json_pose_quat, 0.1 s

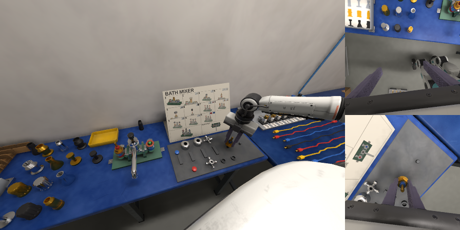R 320 -504 55, 0 0 -100, -96 -26 0, 27. L 320 359 312, 0 0 -100, 0 -100 0, 128. Base. Head -30 40. Camera 144 -43 569, 66 -38 -64, -50 -87 0
{"right": {"position": [0.320, -0.504, 0.055], "rotation": [0.000, 0.795, -0.607, 0.002], "gripper": 0.027}, "left": {"position": [0.320, 0.359, 0.312], "rotation": [0.000, 1.000, 0.001, 0.000], "gripper": 0.128}, "base": [0.000, 0.000, 0.000], "head": [-0.521, 0.699]}

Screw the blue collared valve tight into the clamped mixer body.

{"right": {"position": [0.329, -0.484, 0.082], "rotation": [0.001, 0.795, -0.606, 0.001], "gripper": 0.021}, "left": {"position": [0.319, 0.360, 0.312]}, "head": [-0.519, 0.699]}
